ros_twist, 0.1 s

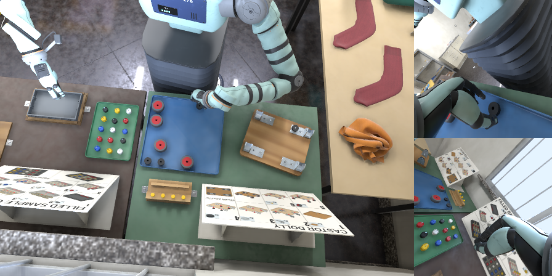R 470 -299 219, 14 10 -98, 81 57 17, 0, tips 12 34 104, 18 42 105, 4 41 105. L 303 126 41, 0 0 -100, 37 93 0, 24, tips 12 -14 105, 12 -65 105, 6 -37 62. Base. Camera 794 206 1065, -33 -2 -94, -22 97 6

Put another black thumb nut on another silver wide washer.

right_twist: {linear: {x: 0.000, y: 0.000, z: 0.000}, angular: {x: 0.00, y: 0.00, z: 0.00}}
right_gripper: {position: 0.000}
right_thumb: {thumb_x: 0.000, thumb_y: 0.000, thumb_z: 0.000}
right_index: {index_x: 0.000, index_y: 0.000, index_z: 0.000}
right_middle: {middle_x: 0.000, middle_y: 0.000, middle_z: 0.000}
left_twist: {linear: {x: -0.003, y: -0.001, z: -0.051}, angular: {x: 0.00, y: 0.00, z: 0.00}}
left_gripper: {position: 0.024}
left_thumb: {thumb_x: 0.000, thumb_y: 0.000, thumb_z: 0.000}
left_index: {index_x: 0.000, index_y: 0.000, index_z: 0.000}
left_middle: {middle_x: 0.000, middle_y: 0.000, middle_z: 0.000}
cmd_vel: {linear: {x: 0.000, y: 0.000}, angular: {z: 0.00}}
